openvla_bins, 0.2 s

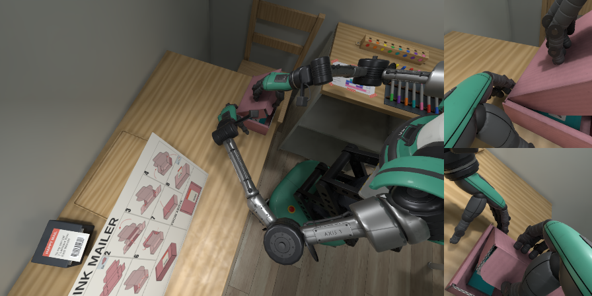R 160 -173 757, -9 36 93, -92 -39 6, 53, tips 15 11 124, 21 78 125, 4 79 125, -13 76 121, -28 78 109. L 75 -114 823, 47 14 87, 36 87 -33, 96, tips 15 13 123, 21 -106 124, 4 -106 125, -12 -107 122, -28 -105 102. Base. Camera 1570, 2 -37 -93

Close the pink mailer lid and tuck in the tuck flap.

126 132 139 134 116 135 97 128 128 128 128 128 128 128 128 128 128 128 128 128 128 128 128 128 128 128 128 128 255 128 128 128 128 128 128 128 128 128 128 128 128 128 128 128 128 128 128
